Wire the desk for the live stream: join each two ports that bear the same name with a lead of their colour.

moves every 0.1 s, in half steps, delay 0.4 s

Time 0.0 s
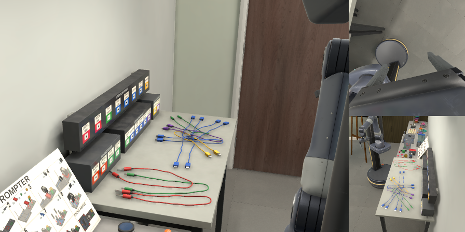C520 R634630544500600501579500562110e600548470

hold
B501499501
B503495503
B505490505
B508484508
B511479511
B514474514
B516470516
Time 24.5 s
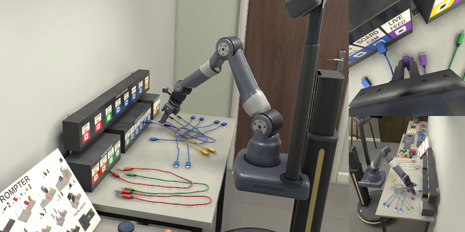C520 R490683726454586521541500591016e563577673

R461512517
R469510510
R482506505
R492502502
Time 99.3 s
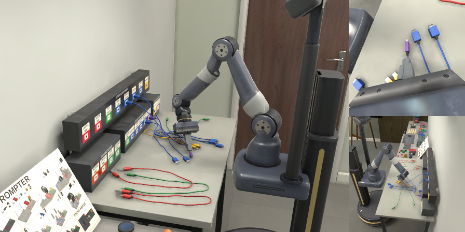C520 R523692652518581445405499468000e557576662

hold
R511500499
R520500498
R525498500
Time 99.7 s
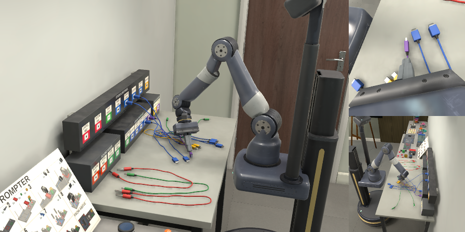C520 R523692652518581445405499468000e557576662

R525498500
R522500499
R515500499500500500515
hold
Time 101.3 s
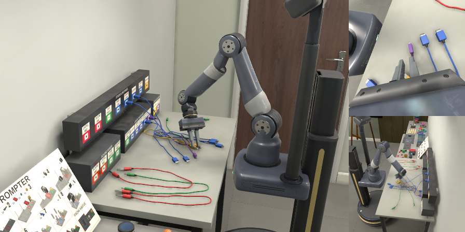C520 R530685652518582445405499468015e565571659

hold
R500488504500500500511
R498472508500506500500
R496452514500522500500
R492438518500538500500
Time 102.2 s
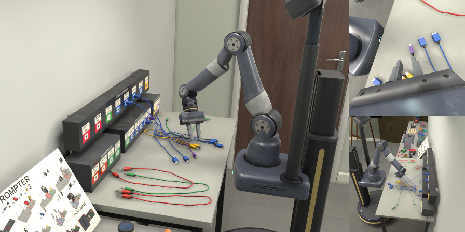C520 R529678653514581444403499475026e570568657

R493456517502578499500
R493458517502578499500
R494458519500576500500
R496460523500576500500
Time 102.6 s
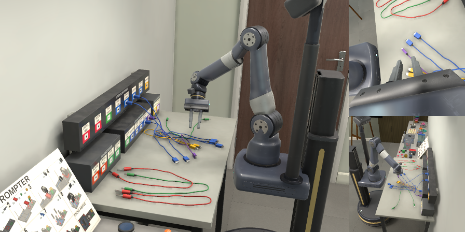C520 R527664658485581444403499525026e587562651

R499462523502574499500
R501462522502574499500
R501464522500568500500
R502468524500564500500
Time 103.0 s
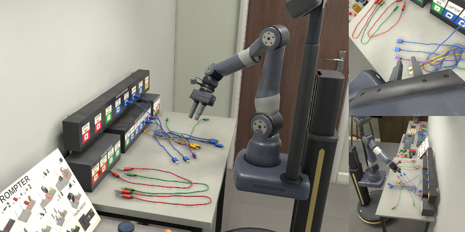C520 R525654662456582462434499575026e604559638

R504472523500558500500
R505474522500556500500
R506476524500554500500
R509478525500552500500
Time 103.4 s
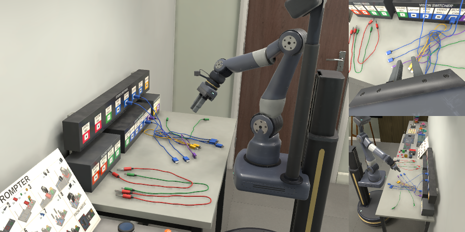C520 R525646667443582491482499598026e620561627

R511480524500552500500
R514482526500554500500
R518486529500558500500
R522492531500562500500
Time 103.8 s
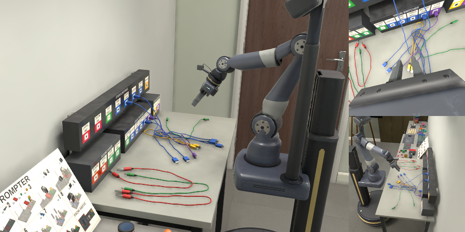C520 R526640671444582515524499597026e629564625

R525500534501566502500
R529510532501568502500
R530518529500574500500
R530526525500576500500
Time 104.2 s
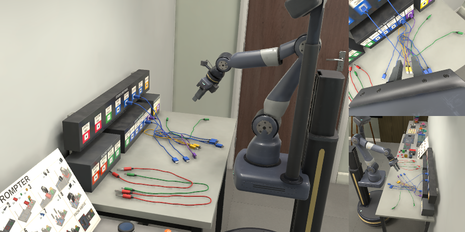C520 R530636677455582535560499580026e632564628

R528532521500576500500
R527538517500580500500
R525540512501580502500
R523542508501580502500
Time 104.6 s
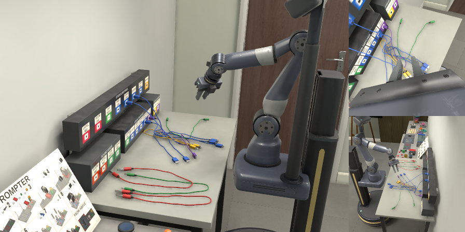C520 R535638683478582553592500540026e626562633

R521542505500578500500
R518542504500578500500
R517542502501580502500
R518544499501580502500
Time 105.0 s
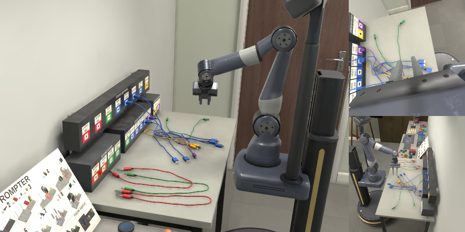C520 R540645687507582557599499489026e608559637

R517544498500578500500
R514546497500578500500
R513550495501576502500
R513558495501576502500
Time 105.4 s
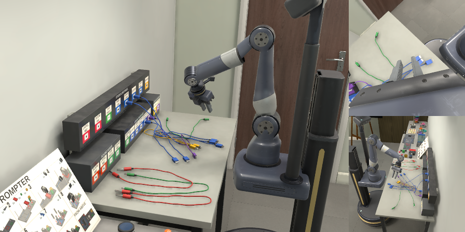C520 R545656688540582540571500429026e588561643

R515566494500568500500
R512570493500554500500
R512566493501534502500
R511556496501514502500
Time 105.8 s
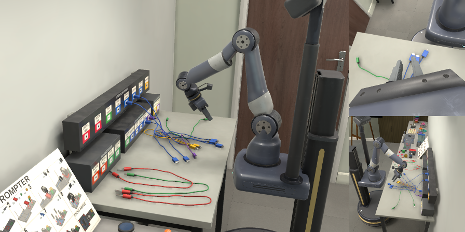C520 R548666687556582511519500402026e575565652

R508538498501504502500
R504522500
R503510501
hold
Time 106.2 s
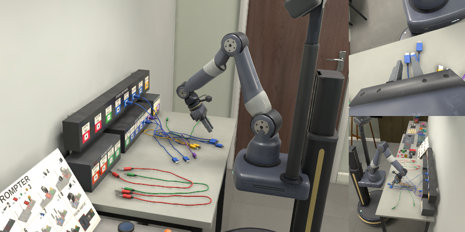C520 R550679686556582488480500402026e566571662

hold
hold
hold
R496502505499502498483
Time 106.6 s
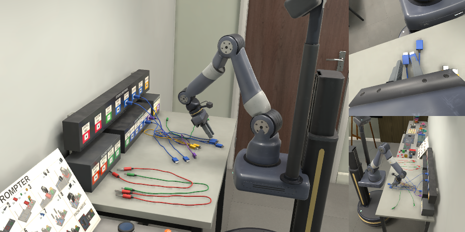C520 R552687686555583486476500403026e564573664

R491506512499504498500
R488512516
R490516515500502500500
R495518507
R497518504
R500514500
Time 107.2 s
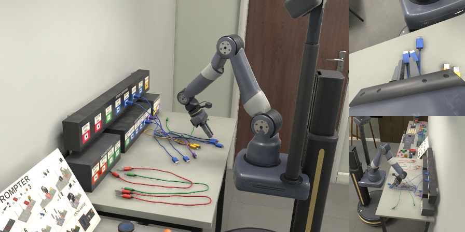C520 R551688687555582485474500403012e562574666

R502508499500500500534
hold
hold
R500500500
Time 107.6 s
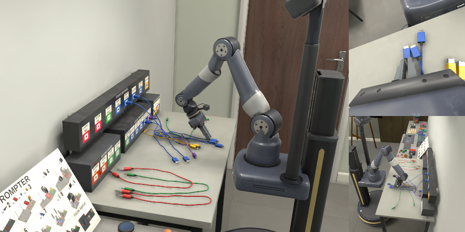C520 R549692689555582485473500404008e559577668

hold
hold
hold
hold
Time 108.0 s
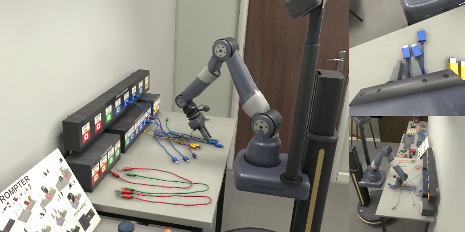C520 R549693689555582485473500404028e558578669

R502500499500500500487
R505500497
R511500496
R519500492
R524500489
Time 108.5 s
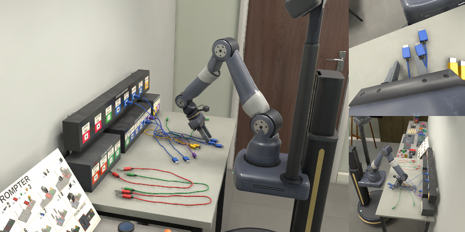C520 R549693689555582485473500404042e558578669

R524500489
R519502492
R511502494
hold
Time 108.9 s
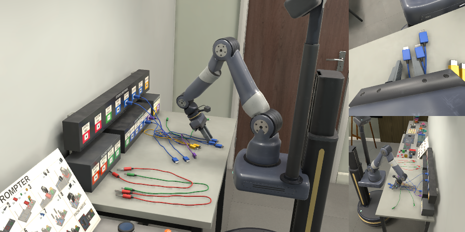C520 R551693688555582485473500404029e559577669

R504502498500500500471
hold
hold
hold
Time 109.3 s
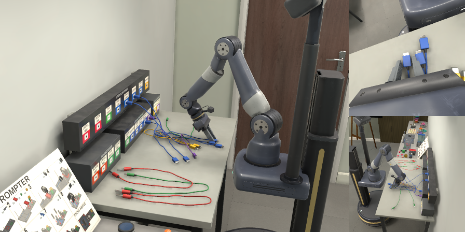C520 R554693687555582485473500404029e561576668

hold
hold
hold
hold
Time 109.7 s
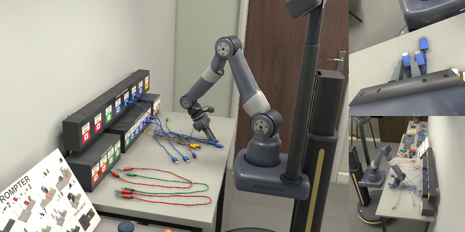C520 R554693686555582484473500404019e561575668

R503494501501500506500
R502482499504498511500
R492462493507498521500
R480446484507494530500
R460444469507476533500
R447452458506458531500
R443462454501440527500
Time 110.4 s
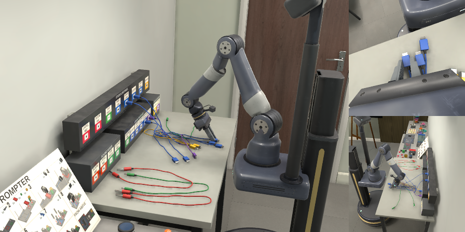C520 R554691686552585486474500403019e564573666

R446474459496430523500
R448482463495426516500
R450484463494424515500
R449486464492424511500
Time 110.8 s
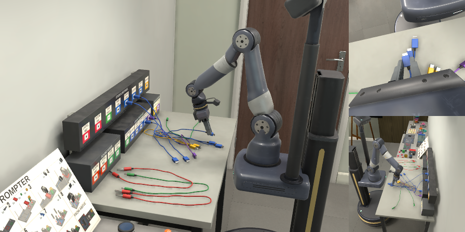C520 R547680680532595497492500400019e579564652

R448488467493424508500
R445492471494424506500
R444494473493424504500
R440496478495422503500
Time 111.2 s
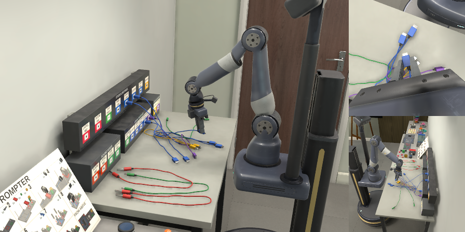C520 R535675671517598508545500411019e585562645

R440496483498422501500
R439500488500424500500
R436502492500422500500
R437506498503422501500
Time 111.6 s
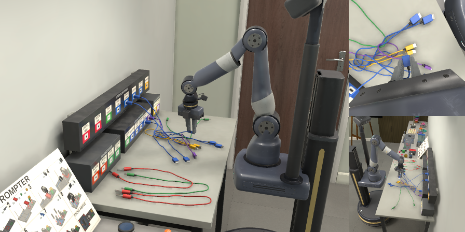C520 R523673664507599511587499450019e583562643

R439508501506424503500
R440508508507424505500
R439510513508422507500
R440512515509424509500
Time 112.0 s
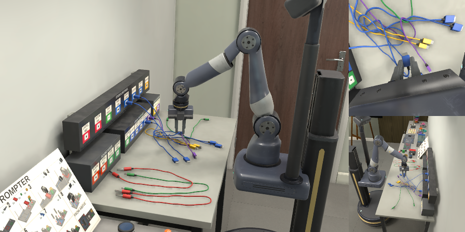C520 R511673661501599513600499500019e576564642

R440514515510424510500
R434516518511428517500
R426518520511432524500
R420518521511450528500
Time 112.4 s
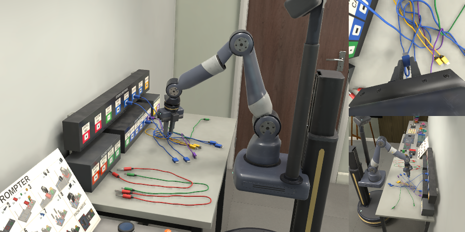C520 R496675661488598515579500561019e569566643

R420518521511470533500
R436514517510486531500
R455510513507496526500
R472506506503498519500
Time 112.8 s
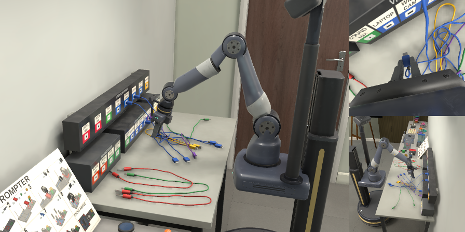C520 R481679665469594512536500593019e563569646

R484504504502500512500
hold
hold
hold
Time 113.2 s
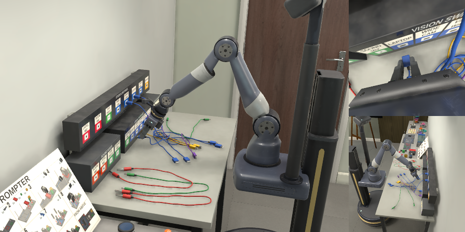C520 R466682668448584513523500597019e556574648

hold
hold
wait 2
R498498501
R494496501
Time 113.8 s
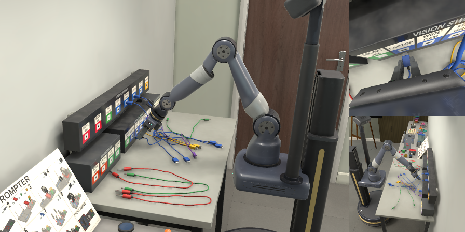C520 R464683669443581513523500597019e555574648

R490496503
R490498503
R489500504
R485498506
R481498506500498504500
R479498507
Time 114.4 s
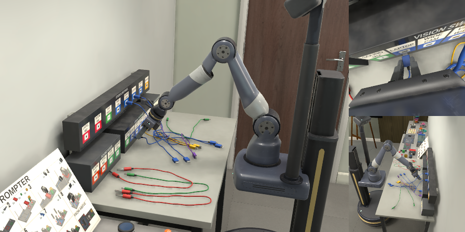C520 R463683669443581513523500597019e554575648

R478498505501500506500
R470498507502500508500
R470498507
hold
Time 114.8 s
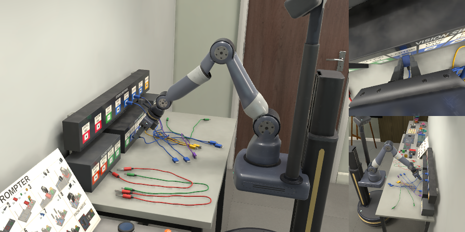C520 R460683670443581513522500598019e552576649

hold
R486498503502500504500
R500498500501500502500
R502498499
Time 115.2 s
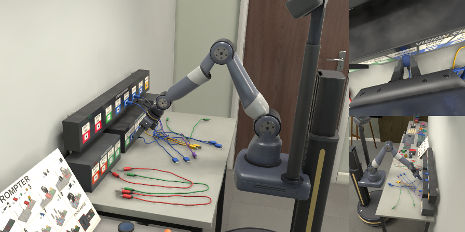C520 R460683670443581513523500597019e552577649

hold
hold
R500498500
hold
